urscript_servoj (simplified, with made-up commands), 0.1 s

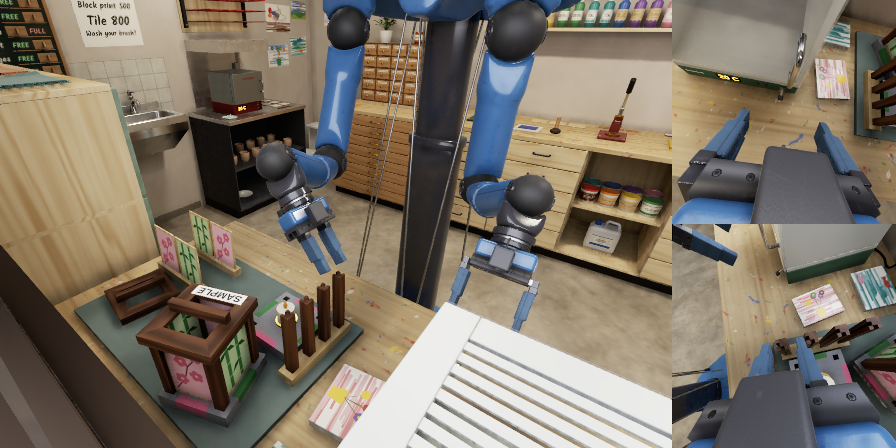R joints -19 22 94 37 -96 -57, 537 80 189, 5 65 -76, 100 -7 0, 35. L joints 30 -9 126 19 -82 -27, 466 356 158, 64 0 -77, 0 -100 0, 94. Torso joints 716. Base. Camera 979 434 590, -69 -53 -49, -61 79 0
right: servoj([-0.3282, 0.3786, 1.6362, 0.6419, -1.6685, -0.9894])
right: rq_move(161)
left: servoj([0.5266, -0.1535, 2.2057, 0.3332, -1.4326, -0.4652])
left: rq_move(0)
set_torso([0.716])
set_base([0.000, 0.000, 0.0000])

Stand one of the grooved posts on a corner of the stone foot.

right: servoj([-0.3354, 0.3975, 1.6083, 0.6601, -1.6913, -1.0335])
set_base([0.000, 0.000, -0.0001])
